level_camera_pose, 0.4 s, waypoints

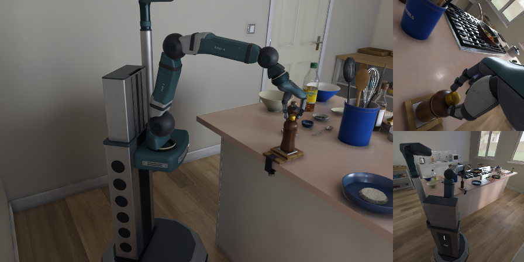R 367 415 1088, 0 100 0, 94 0 -35, 14, tips 7 25 125, 23 65 126, 7 44 70. Base. Camera 578, 1 41 91, 100 -2 0
R592604522500600500594500465014t500500500i500500500m500500500 B500500500

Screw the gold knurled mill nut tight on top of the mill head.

R592604522500600500594500465000t502518499i501482497
